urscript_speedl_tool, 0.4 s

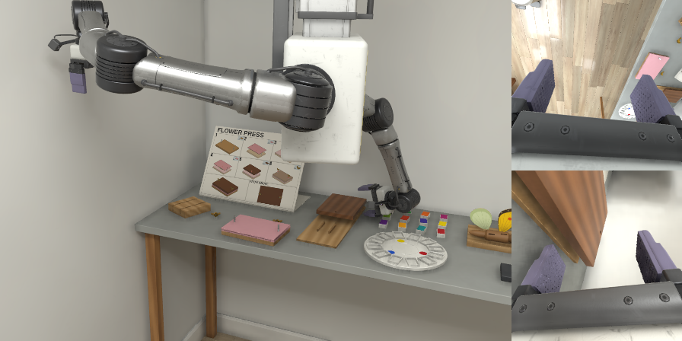R 423 708 1864, -67 28 69, -27 -96 12, 88. L -421 214 1388, -3 100 7, 40 -5 92, 94. Base. Camera 774, 0 30 95, 100 -1 0

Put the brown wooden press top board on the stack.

speedl(in_tool([0.017, 0.015, 0.048, 0.00, 0.00, 0.00]), a=5) # right
rq_move(17) # right
speedl(in_tool([0.000, 0.000, 0.000, 0.00, 0.00, 0.00]), a=5) # left
rq_move(0) # left
set_base([0.000, 0.000, 0.000])
